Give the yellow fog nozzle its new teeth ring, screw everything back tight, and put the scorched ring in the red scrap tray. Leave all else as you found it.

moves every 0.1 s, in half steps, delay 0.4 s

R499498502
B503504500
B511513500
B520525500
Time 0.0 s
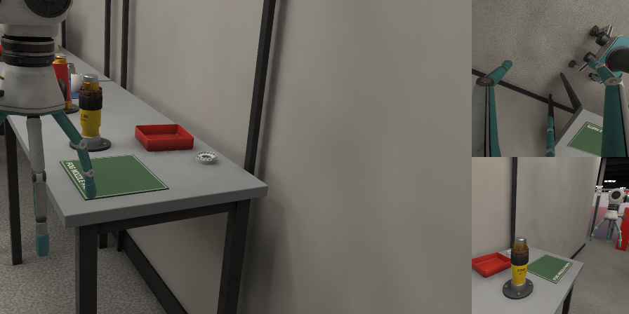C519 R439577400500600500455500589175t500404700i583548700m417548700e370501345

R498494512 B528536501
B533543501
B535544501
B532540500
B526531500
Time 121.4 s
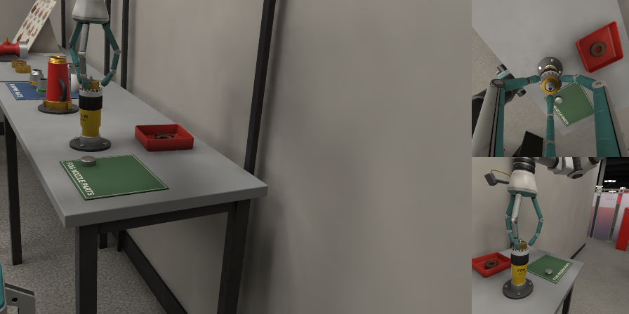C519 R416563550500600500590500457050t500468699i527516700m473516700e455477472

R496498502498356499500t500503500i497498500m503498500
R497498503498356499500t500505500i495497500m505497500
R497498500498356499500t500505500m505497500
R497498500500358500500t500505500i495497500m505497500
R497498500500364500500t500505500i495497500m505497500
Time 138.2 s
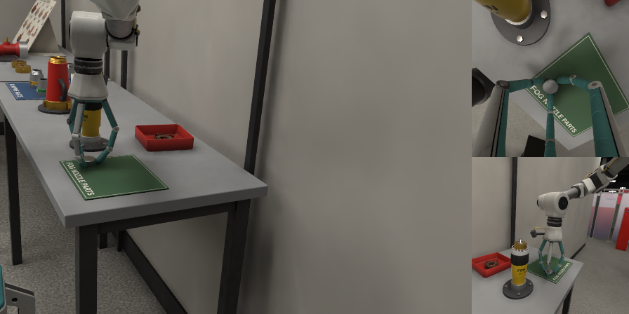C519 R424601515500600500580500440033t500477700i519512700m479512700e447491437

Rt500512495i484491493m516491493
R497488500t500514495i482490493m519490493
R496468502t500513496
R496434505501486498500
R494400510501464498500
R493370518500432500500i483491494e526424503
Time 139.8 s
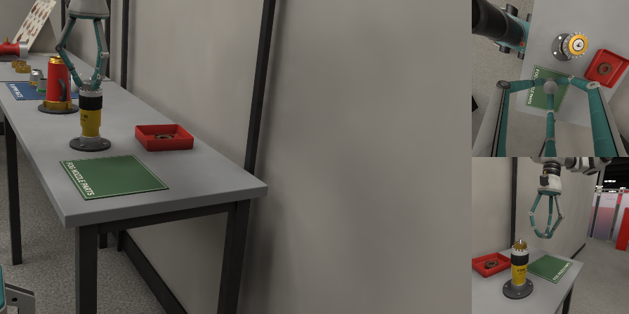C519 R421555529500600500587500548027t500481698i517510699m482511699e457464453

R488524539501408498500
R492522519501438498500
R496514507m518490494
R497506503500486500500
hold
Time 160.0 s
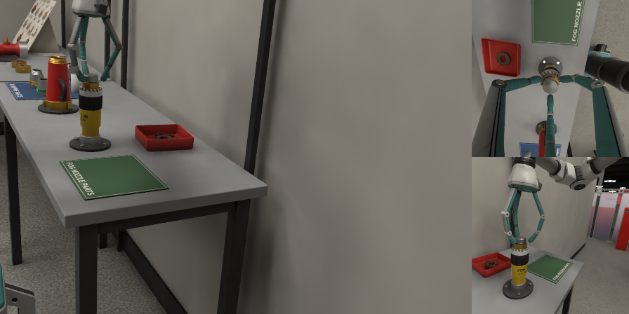C519 R416560550500600500405500470046t500471700i525515699m475515700e451490469

R499498502500356500500
R497498500500358500500
R496498502500356500500
R497498500501356498500
R497498500500356500500
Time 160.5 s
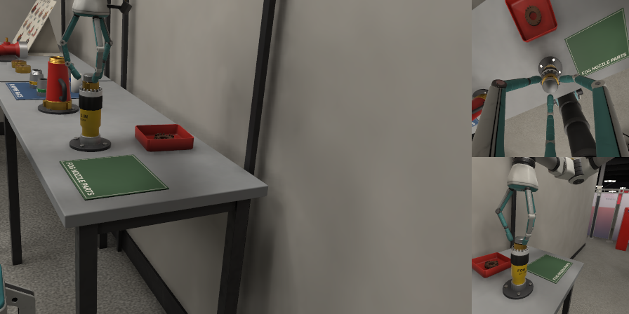C519 R416560550500600500477500403046t500471700i526515699m475515700e454482470

R497498500500358500500
R497498500500358500500
R499498502500356500500
R497498500500356500500
R497498500500356500500
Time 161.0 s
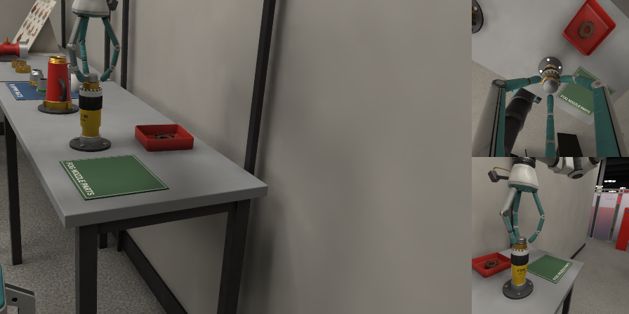C519 R415560550500600500573500431046t500471700i526515699m475515700e455476471

R497498500500356500500
R497498500500356500500
R497498503500358500500t500503500i498499500m503499500e505472504
R496498502500358500500t500505500i496498500m505497500
R497498503500356500500t500505500
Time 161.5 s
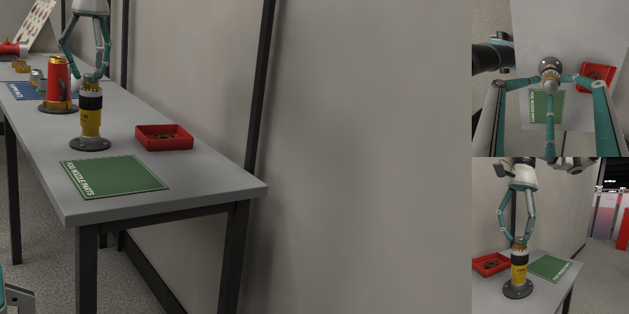C519 R416560550500600500596500528046t500471700i526515699m475515700e456471473

R497498500498356499500t500505500i496498500m504497500
R497498500500364500500t500505500i496498500m505497500
R497498500500404500500t500505500i496498500
R497498500500448500500t500501500i496498500m501500500
Rt500503499i498498499m504498498
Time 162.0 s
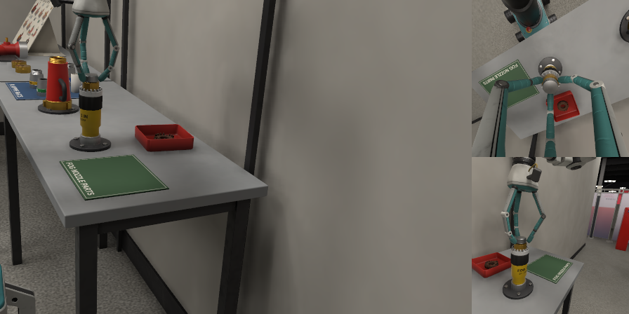C519 R415560550500600500534500594036t500476700i522513699m479512700e457467474

Rt500508497i492494497m511495496
Rt500511497i488491496m515492495
Rt500510497m514493496
R496498502500522500500
R496498502500564500500
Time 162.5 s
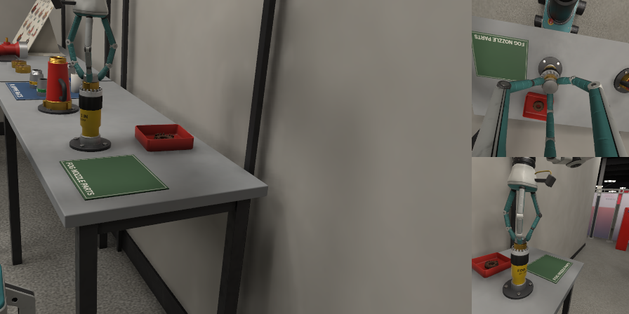C519 R415560550500600500482500598030t500480699i518512699m481510699e457465475

R497498500500602500500i489493496
R497498500500624500500
R496498502500632500500i488494496m511491496
R496498502500634500500e498516493
R496498502500634500500
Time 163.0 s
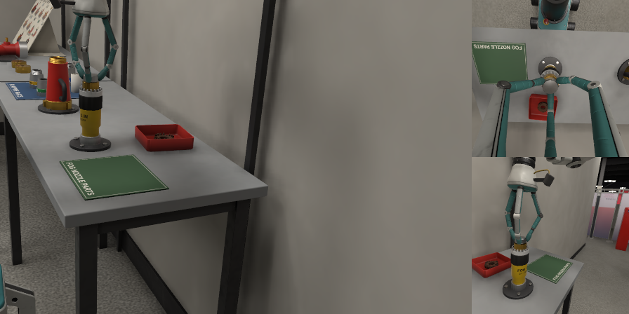C519 R416560550500600500502500600029t500480699i519510699m483511699e457465474

R497498500500634500500
R497498500500636500500
R497498500500636500500
R497498500500636500500
R499498502500634500500
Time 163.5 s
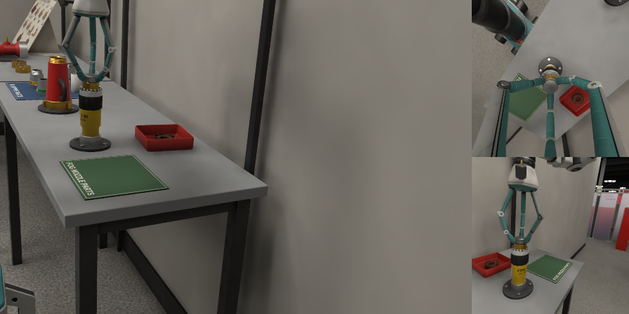C519 R416560550500600500588500548029t500480699i519511699m482511699e457470473

R497498500500634500500
R497498500500634500500
R497498500500634500500i487494496m510490496e496520489
R497498500500634500500
R497498500500634500500
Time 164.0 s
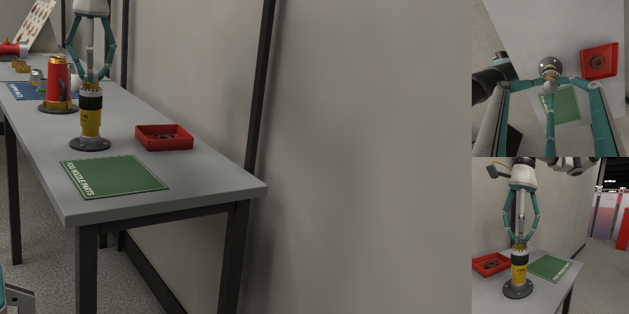C519 R416560550500600500593500463029t500480699i519511699m482511699e456474472

R497498500500636500500
R497498500500636500500
R496498502500634500500
R496498502500634500500
R496498502500634500500
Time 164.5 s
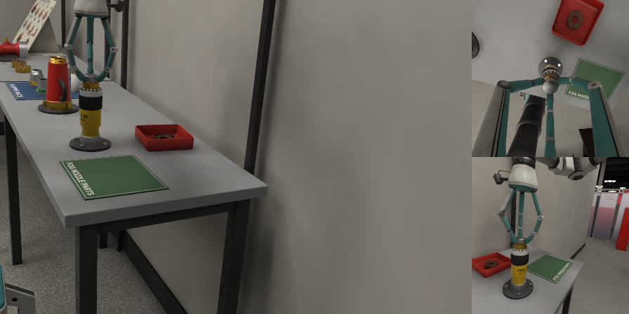C519 R416560550500600501512501401029t500480699i518511699m482510699e455480470

R497498500500634500500
R496498502500634500500e491526492
R497498500500636500500
R496498502500636500500
R497498500500636500500
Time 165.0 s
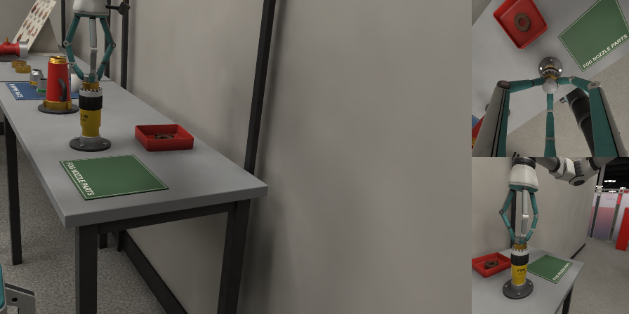C519 R416560550500600501425500434029t500480699i518511699m482510699e452487469

R497498503500634500500
R497498500500634500500
R497498500500634500500
R497498500500610500500t500505499i494496498m506496498
R497498500500568500500t500501500i500500501m501500500
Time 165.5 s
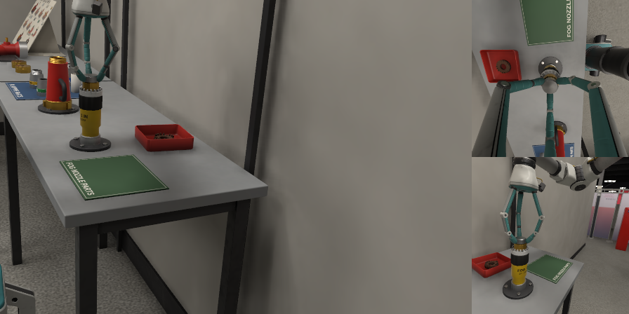C519 R416560550500600500403500526029t500480699i518511699m482510699e450494468

R499498502500528500500t500499500i501500500m499500500
R499498502500504500500t500498500i501501500m499500500
R499498502500472500500t500498500i502501500m498500500
R497498500498430499500t500497500i502502500m498501500
R497498500498392499500t500494500i505503500m494503500
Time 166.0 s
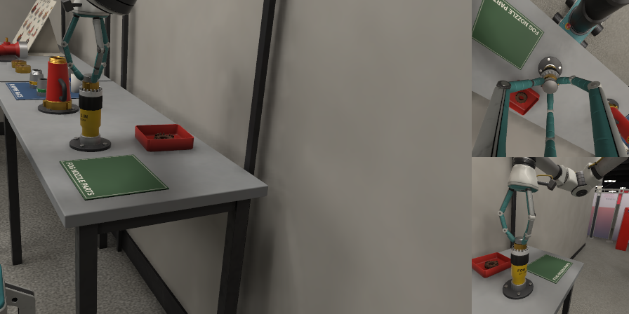C519 R416560550500600500441500581031t500479700i519511700m481511700e447500468

R496498502500370500500m495503500
R497498500500362500500e521456497
R497498500500362500500t500499500m499501500
R497498500500360500500
R497498503500360500500
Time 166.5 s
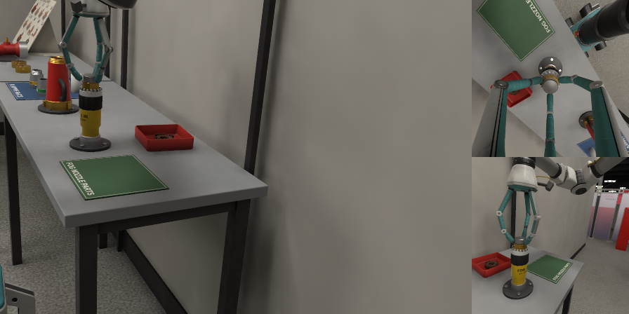C519 R415560550500600500409500542043t500472700i524514700m475513700e449496468

R499498502500360500500
R497498500500362500500
R497498500500362500500
R497498500500360500500
R497498500500360500500
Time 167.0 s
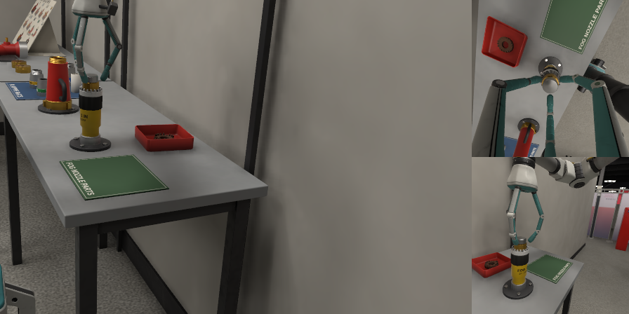C519 R416560550500600500411500454045t500471700i525515700m474514700e452489469

R497498500500360500500
R496498502500360500500
R496498502501360498500e508464506
R496498502500362500500t500505500i496497500m505498500
R497498500500362500500
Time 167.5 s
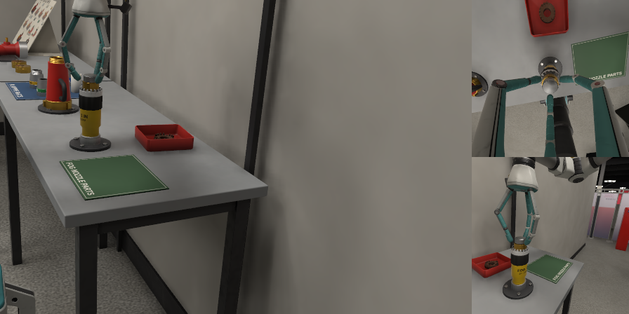C519 R416560550500600500502500400045t500471700i525515700m474514700e454481470

R499498502500362500500t500505500i496497500m505497500
R499498502500360500500t500505500i496497500m505497500
R497498500500384500500t500505500i496498500m505497500
R497498500500428500500t500505500i495498500m501500500
R497498500500468500500t500503499i497497499m504498498
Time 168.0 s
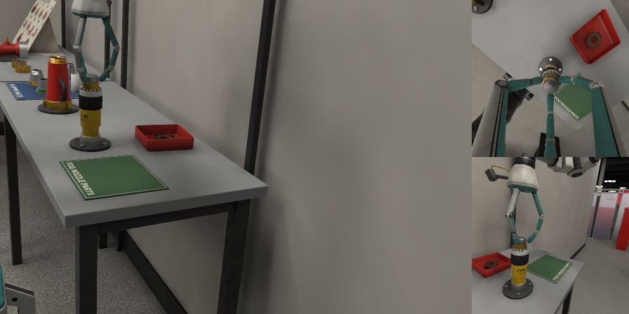C519 R415560550500600500580500440036t500476700i522512700m479512700e456476472

Rt500508497i490493496m511494496
Rt500510496i488490495m515492495
Rm513493496
R497498500500504500500t500511497i486490495m515492495
R497498500500532500500t500514496i483488494m518490494
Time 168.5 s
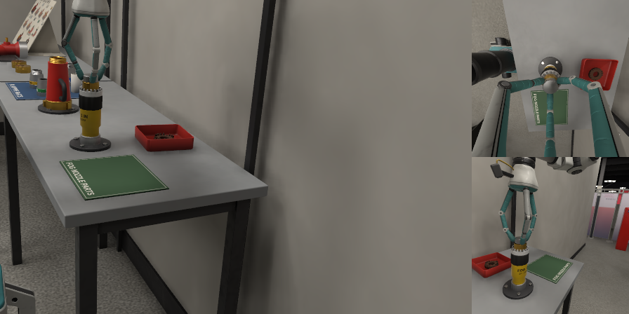C519 R415560550500600500600500498030t500479700i519512700m481511700e456472472

R497496500500564500500i482488493
R497496500500588500500
R497498500500598500500t500515495i480489492m517488493
R499496502500600500500m517487493
R499496502500600500500t500516495i479489492
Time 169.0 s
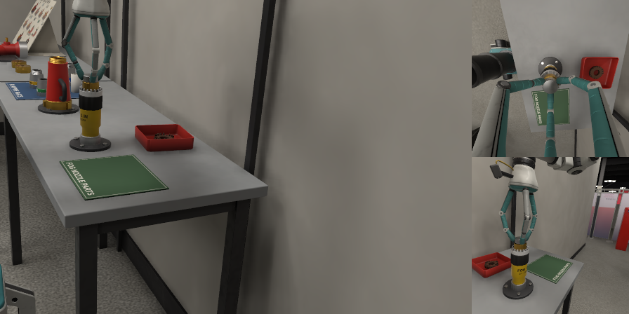C519 R416560550500600500599500489028t500480699i519510699m483511699e456473472

R497496500500600500500i479488492m518486493
R497496500500600500500t500517495m519486492
R497496500500600500500i479487492
R497496500500602500500t500518494i478487491e495514496
R497496500498602499500i477487491m520485491
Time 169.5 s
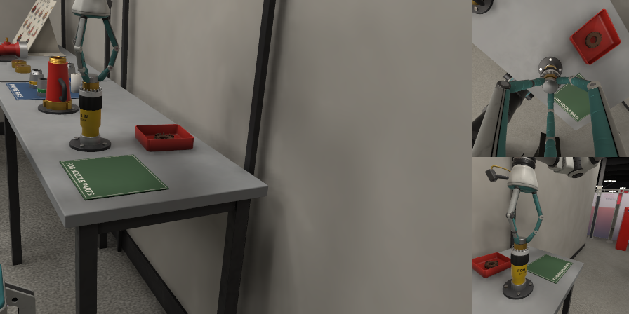C519 R416560550500600500563501422028t500480699i518510699m483510699e455477471

R497496500498602499500t500519494
R497496500500600500500t500520493i476486490m522484490
R497496500500600500500
R497496500500600500500t500521493i475485489m523483490
R497496500500600500500
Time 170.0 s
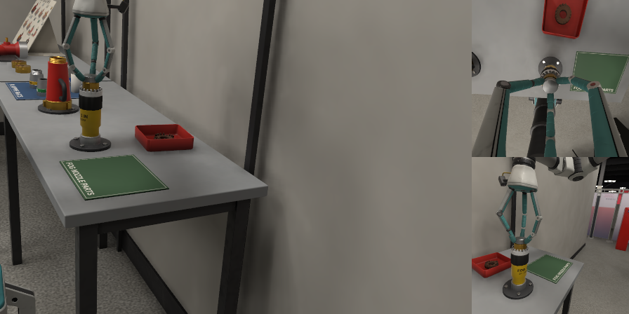C519 R416560550500600500502500400027t500480699i518510699m483510699e455480470

R497496500500602500500
R497496500500602500500
R498496499498602499500t500520493i474486489m521481490
R498496499498598499500i472488489m519479490
R498496499498580499500
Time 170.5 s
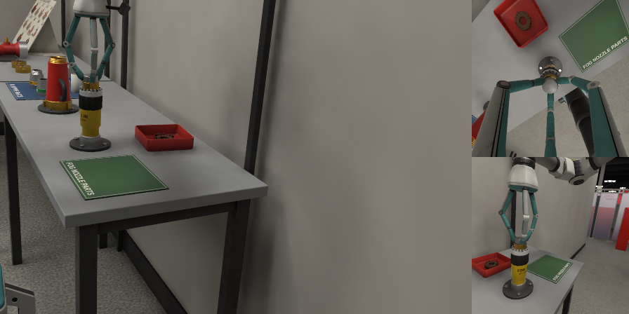C519 R416560550500600500435500424027t500480699i518509699m483511699e453485469

R498496499500560500500i471491489m517476490
R497498500500482500500i469494489m515472490
Ri468497489m512470490
Ri467498489m511469490
hold
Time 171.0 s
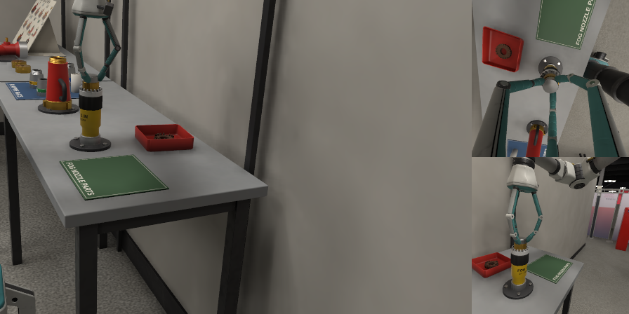C519 R416560550500600500401500484028t500480699i521504699m488515699e451491469

Rt501521493i471494489m515470489
R497498500500504500500
R497498500498514499500
R499498502498522499500
R497498503498526499500
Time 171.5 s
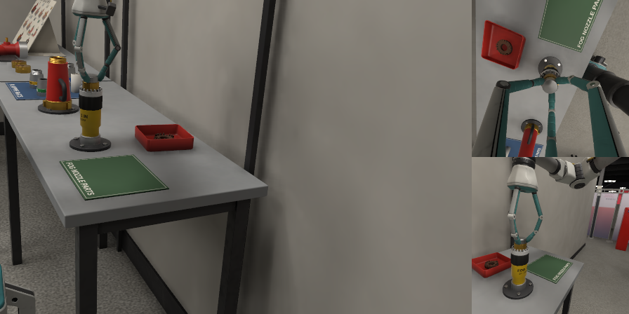C519 R415560550500600500405500468027t500480699i517509699m485513699e452490469

R499498502500524500500t501521493i472494490
hold
R497498500500510500500t501521493i470497490
hold
hold
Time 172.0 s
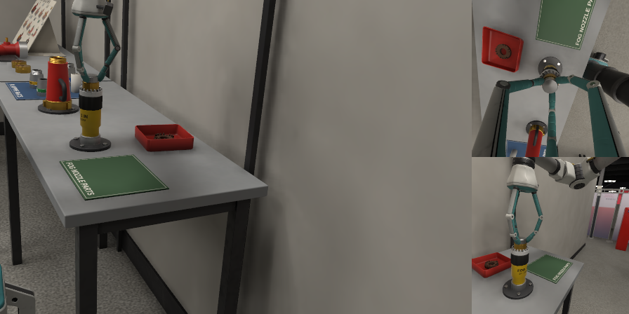C519 R415560550500600500403500478027t500479699i518507699m486513699e451490469

Rt501522493i469498490m513469490
hold
R498498499500490500500
R498498499500474500500t501519494i473497491m511474491
R500498500500460500500t500508498i489499497m506491497
R499498502500454500500t500499500i501499500m501501500
R499498502500464500500t500498500i502499500m501501500
